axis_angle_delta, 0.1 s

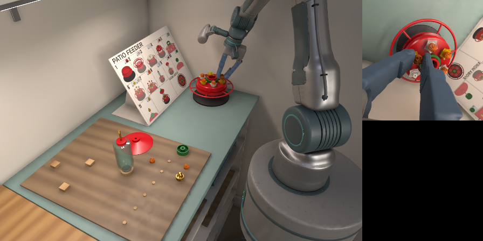R 431 -359 132, 25 9 -96, 93 26 26, 16. Base. Camera 64 645 694, 39 -69 -61, -88 -48 -1

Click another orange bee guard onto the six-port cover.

position: 0.2 -1.1 -0.5; rotation: -0.99 -0.13 -0.06 0.7; gripper: 1.5
base: 0.0 0.0 0.0
